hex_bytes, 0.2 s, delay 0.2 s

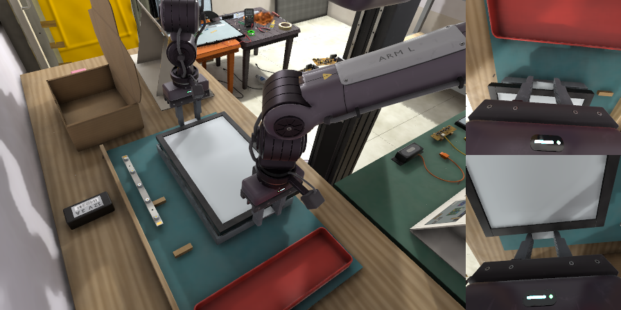R -113 525 657, 0 100 0, -85 0 -52, 39. L 80 522 346, 0 100 0, -85 0 -53, 39. Base. Camera 593, 1 71 70, 100 -2 0

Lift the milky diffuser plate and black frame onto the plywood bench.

89D6457E47E67FE800BAE89E64B7E37DB7EE7FFBAE800800800
